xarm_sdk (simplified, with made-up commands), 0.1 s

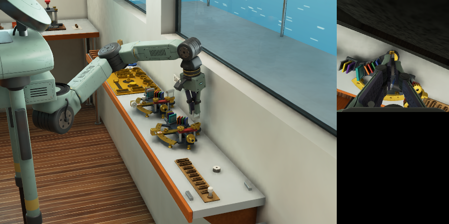R 741 -106 111, 16 5 -99, 28 -96 0, 5. Base. Camera -29 -1547 776, 38 84 -38, 91 -41 1
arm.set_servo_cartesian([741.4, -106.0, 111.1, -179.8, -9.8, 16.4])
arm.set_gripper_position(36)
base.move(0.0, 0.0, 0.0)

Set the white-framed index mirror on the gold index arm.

arm.set_servo_cartesian([743.1, -104.2, 99.3, -179.7, -9.7, 16.6])
arm.set_gripper_position(0)
